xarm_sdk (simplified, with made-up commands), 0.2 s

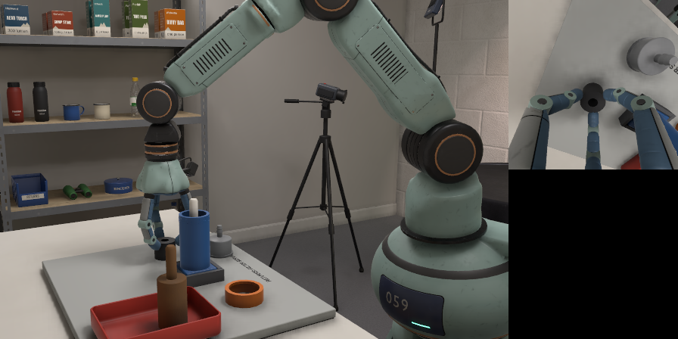R 426 -272 54, -1 0 -100, 14 99 0, 36, tips 0 -26 147, 22 13 147, -22 13 147. Base. Camera 891 564 367, -62 -76 -19, -78 63 0
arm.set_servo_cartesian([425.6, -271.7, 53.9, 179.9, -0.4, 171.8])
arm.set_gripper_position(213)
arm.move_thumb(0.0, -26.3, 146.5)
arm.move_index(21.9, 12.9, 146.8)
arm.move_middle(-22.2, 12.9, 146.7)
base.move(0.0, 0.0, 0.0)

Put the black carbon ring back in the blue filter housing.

arm.set_servo_cartesian([425.7, -271.7, 54.7, 179.9, -0.4, 171.8])
arm.set_gripper_position(110)
arm.move_thumb(0.0, -14.7, 142.0)
arm.move_index(7.9, 4.4, 139.7)
arm.move_middle(-7.1, 4.3, 139.7)
